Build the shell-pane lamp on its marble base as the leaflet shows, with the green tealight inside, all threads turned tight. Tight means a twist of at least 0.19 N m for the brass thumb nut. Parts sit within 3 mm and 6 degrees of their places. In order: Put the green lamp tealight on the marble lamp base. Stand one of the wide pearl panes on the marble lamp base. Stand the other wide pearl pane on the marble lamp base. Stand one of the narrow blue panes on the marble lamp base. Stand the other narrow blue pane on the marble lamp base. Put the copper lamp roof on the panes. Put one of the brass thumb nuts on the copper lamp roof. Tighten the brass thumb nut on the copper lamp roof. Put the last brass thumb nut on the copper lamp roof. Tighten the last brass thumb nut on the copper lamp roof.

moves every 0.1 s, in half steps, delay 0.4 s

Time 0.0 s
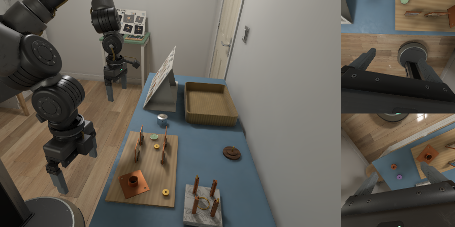C534 R449609338500600500527500596110e404500311 L451611447500600500473500404110e427500487

hold
B501500503
B504500513
R500500500 B508500526
B511500538
L502502504 B515501549
R502500504 L500502504 B518501558
L498500504 B520501565
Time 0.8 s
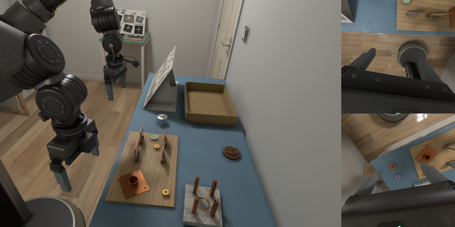C534 R451609341500600500525500597110e405500311 L450611449500600500475500403110e426500488

R500500502 B522501571
B523502575
R500500502 B524502576
B523502575
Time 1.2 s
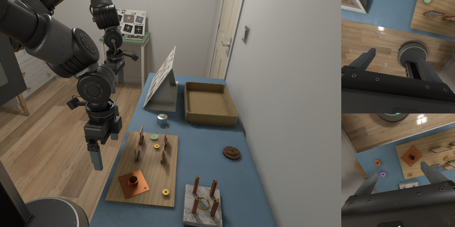C534 R464609360500600500510500600110e421500322 L446611466500600500490500400110e417500500

B522502571
B521501567
B519501560
B516501552
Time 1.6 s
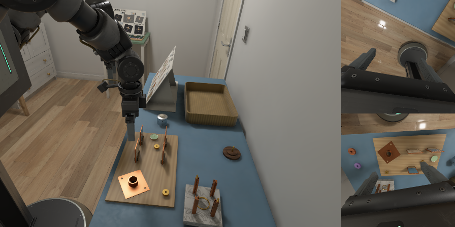C534 R477609390500600500487500599110e443500343 L435611490500600500513500401110e399500516

B513501542
B509501530
L500498496 B505500517
R500498493 L503498495
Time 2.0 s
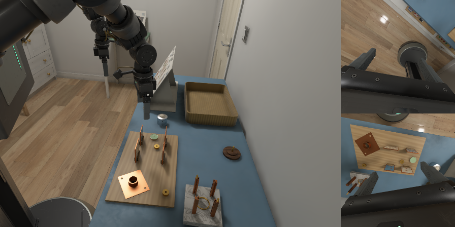C534 R482609418500600500468500595110e459500366 L421611508500600500532500405110e381500526

hold
hold
hold
hold
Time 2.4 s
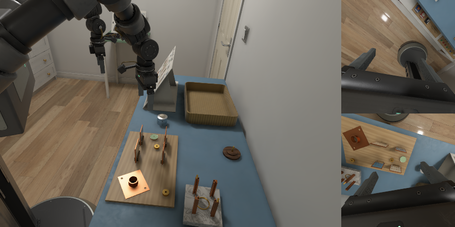C534 R482609429500600500461500592110e464500378 L415612514500600500539500408110e371500530

hold
hold
hold
R505506503500506500460
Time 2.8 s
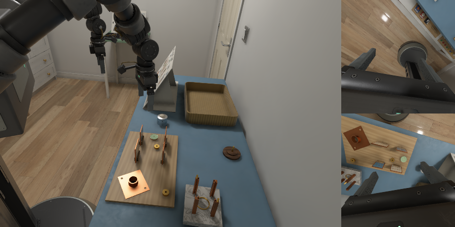C534 R482609428500600500461500592110e464500378 L415611513500600500539500408110e372500530

R508516510500514500460
R516540517500526500460
R521564522500534500463e531564522
R523584524500536500500e539586524
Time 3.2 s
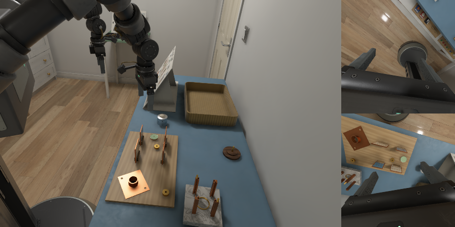C534 R482609428500600500461500592110e464500378 L415611513500600500539500408110e372500530

R524594522500536500500e535594524
R522598521501534498500e531602522
R519598519501532498500e523600524
R516596517501526498500e515594521
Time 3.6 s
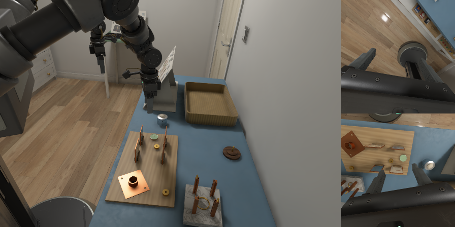C534 R486619432500600500481500598062e468509381 L415611513500600500539500408110e372500530

R512594512501520498500e513598517
R506574509501510498500e509578508
R503552502501504498500e504550505
R500526500e501522503
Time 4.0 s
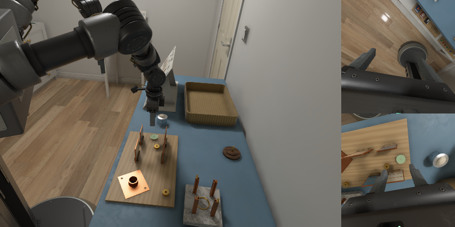C534 R490640436500600500505500600056e475529386 L415611513500600500539500408110e371500530

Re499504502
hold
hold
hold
